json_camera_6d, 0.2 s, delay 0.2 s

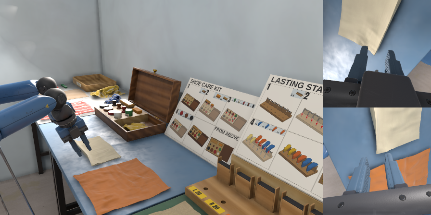R -291 158 1044, 30 83 46, 78 -49 38, 29. L -388 102 1209, 29 83 48, -67 53 -52, 34. Base. Camera 548, 0 -95 -31
{"right": {"position": [-0.291, 0.158, 1.044], "rotation": [-0.544, -0.251, 0.800, 0.784, -0.491, 0.379], "gripper": 0.029}, "left": {"position": [-0.388, 0.102, 1.209], "rotation": [0.690, 0.170, -0.704, -0.665, 0.532, -0.523], "gripper": 0.034}, "base": [0.000, 0.000, 0.000]}

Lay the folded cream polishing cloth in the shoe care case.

{"right": {"position": [-0.282, 0.155, 1.019], "rotation": [-0.542, -0.252, 0.802, 0.814, -0.396, 0.425], "gripper": 0.033}, "left": {"position": [-0.370, 0.092, 1.200], "rotation": [0.845, 0.070, -0.531, -0.497, 0.471, -0.729], "gripper": 0.042}, "base": [0.000, 0.000, 0.000]}
